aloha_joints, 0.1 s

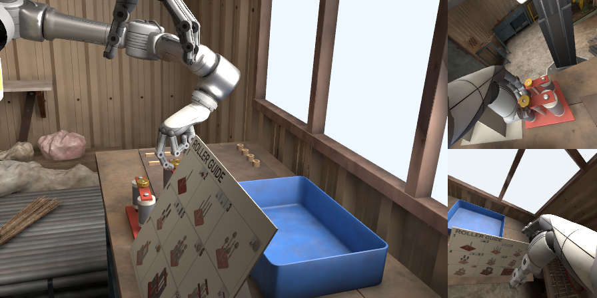R joints 67 82 -29 98 -100 91 -147, 596 -374 469, 0 0 -100, 100 -6 0, 104, tips 9 -10 133, 25 112 135, 7 113 135, -11 113 131. L joints 80 23 -69 72 118 -86 -84, 601 -49 164, 0 0 -100, 83 56 0, 25, tips 15 -30 133, 26 -72 136, 6 -71 135, -12 -46 61. Torso joints 782. Base. Camera 715 -1089 569, 0 94 -33, 100 1 4
[1.388, 0.398, -1.198, 1.256, 2.057, -1.497, -1.470, 0.24, 0.015, -0.030, 0.133, 0.026, -0.072, 0.136, 0.006, -0.071, 0.135, -0.012, -0.046, 0.061, 1.163, 1.436, -0.507, 1.706, -1.753, 1.589, -2.565, 1.00, 0.009, -0.010, 0.133, 0.025, 0.112, 0.135, 0.007, 0.113, 0.135, -0.011, 0.113, 0.131, 0.782, 0.000, 0.000, 0.000]

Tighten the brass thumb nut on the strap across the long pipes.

[1.350, 0.548, -1.239, 1.507, 1.968, -1.149, -0.991, 0.26, 0.015, -0.029, 0.134, 0.026, -0.074, 0.136, 0.006, -0.073, 0.135, -0.012, -0.046, 0.060, 1.161, 1.438, -0.506, 1.706, -1.751, 1.587, -2.566, 1.00, 0.009, -0.010, 0.133, 0.025, 0.112, 0.135, 0.007, 0.113, 0.135, -0.011, 0.113, 0.131, 0.782, 0.000, 0.000, -0.001]
